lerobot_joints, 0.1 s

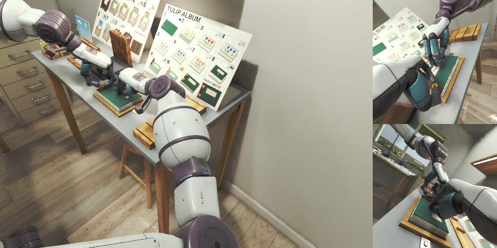R joints 97 23 -70 96 113 -41 -51, 652 241 44, -8 58 -81, -11 81 58, 0, tips 23 62 150, 35 69 156, 9 67 156. L joints 144 84 -115 128 76 -47 19, 608 328 41, 0 0 -100, -86 50 -1, 5, tips 26 -38 133, 28 -71 136, 9 -56 79. Torso joints 297. Base. Camera 369 -446 578, 48 54 -69, 78 -62 6
{"right_j1.pos": 96.9, "right_j2.pos": 22.8, "right_j3.pos": -70.3, "right_j4.pos": 96.2, "right_j5.pos": 113.3, "right_j6.pos": -41.1, "right_j7.pos": -50.9, "right_grip.pos": 0, "right_thumb_x.pos": 22.6, "right_thumb_y.pos": 62.3, "right_thumb_z.pos": 149.9, "right_index_x.pos": 35.5, "right_index_y.pos": 68.5, "right_index_z.pos": 155.7, "right_middle_x.pos": 9.2, "right_middle_y.pos": 67.1, "right_middle_z.pos": 155.7, "left_j1.pos": 143.8, "left_j2.pos": 84.0, "left_j3.pos": -115.2, "left_j4.pos": 128.3, "left_j5.pos": 76.0, "left_j6.pos": -47.5, "left_j7.pos": 18.8, "left_grip.pos": 4, "left_thumb_x.pos": 25.9, "left_thumb_y.pos": -37.8, "left_thumb_z.pos": 133.5, "left_index_x.pos": 28.1, "left_index_y.pos": -70.8, "left_index_z.pos": 136.1, "left_middle_x.pos": 8.8, "left_middle_y.pos": -55.8, "left_middle_z.pos": 78.9, "t1.pos": 296.8, "forward.pos": 0.0, "left.pos": 0.0, "turn_left.pos": 0.0}

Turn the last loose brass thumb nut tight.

{"right_j1.pos": 96.8, "right_j2.pos": 22.7, "right_j3.pos": -70.6, "right_j4.pos": 95.9, "right_j5.pos": 113.0, "right_j6.pos": -41.2, "right_j7.pos": -51.0, "right_grip.pos": 0, "right_thumb_x.pos": 21.4, "right_thumb_y.pos": 57.6, "right_thumb_z.pos": 151.7, "right_index_x.pos": 33.1, "right_index_y.pos": 61.1, "right_index_z.pos": 153.1, "right_middle_x.pos": 8.7, "right_middle_y.pos": 61.5, "right_middle_z.pos": 153.3, "left_j1.pos": 143.3, "left_j2.pos": 83.8, "left_j3.pos": -114.8, "left_j4.pos": 126.7, "left_j5.pos": 82.1, "left_j6.pos": -46.3, "left_j7.pos": 8.9, "left_grip.pos": 0, "left_thumb_x.pos": 25.3, "left_thumb_y.pos": -48.3, "left_thumb_z.pos": 128.9, "left_index_x.pos": 29.9, "left_index_y.pos": -58.0, "left_index_z.pos": 128.2, "left_middle_x.pos": 8.8, "left_middle_y.pos": -55.8, "left_middle_z.pos": 78.8, "t1.pos": 296.6, "forward.pos": 0.0, "left.pos": 0.0, "turn_left.pos": 0.0}
